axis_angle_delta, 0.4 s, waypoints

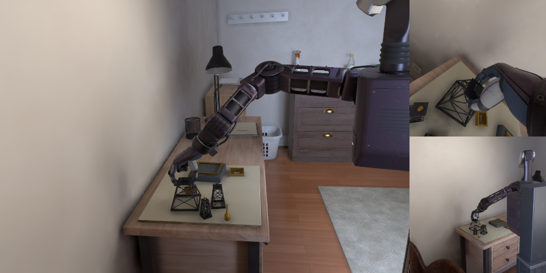R 597 109 93, 7 2 -100, 93 35 7, 38, tips 13 13 104, 20 64 105, 5 63 105, -8 33 53, -18 33 47. Base. Camera 176 865 529, 39 -86 -32, -92 -40 -5

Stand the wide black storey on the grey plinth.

position: 0.9 -6.7 3.5; rotation: 0.08 0.00 -1.00 2.8; gripper: 2.2; thumb: 0.1 1.5 -0.3; index: -0.1 -0.8 -0.2; middle: -0.1 -0.8 -0.2; ring: 0.0 0.1 -0.3; little: 0.0 0.1 -0.2
